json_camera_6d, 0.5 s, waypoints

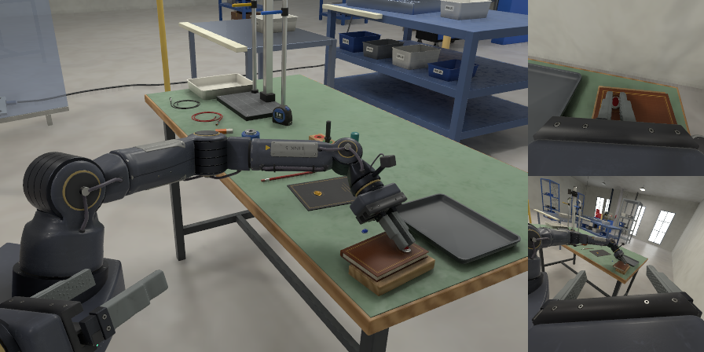R -155 112 509, 54 -30 79, 80 -10 -59, 110. L 288 133 997, 48 79 -39, -82 25 -51, 12. Camera 610, 0 -90 -44
{"right": {"position": [-0.155, 0.112, 0.509], "rotation": [-0.260, -0.947, -0.187, 0.802, -0.104, -0.589], "gripper": 0.110}, "left": {"position": [0.288, 0.133, 0.997], "rotation": [0.309, -0.563, -0.766, -0.823, 0.246, -0.513], "gripper": 0.012}}

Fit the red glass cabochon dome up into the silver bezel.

{"right": {"position": [-0.155, 0.112, 0.509], "rotation": [-0.261, -0.947, -0.187, 0.801, -0.104, -0.589], "gripper": 0.110}, "left": {"position": [0.287, 0.134, 0.999], "rotation": [0.309, -0.563, -0.766, -0.823, 0.246, -0.512], "gripper": 0.009}}
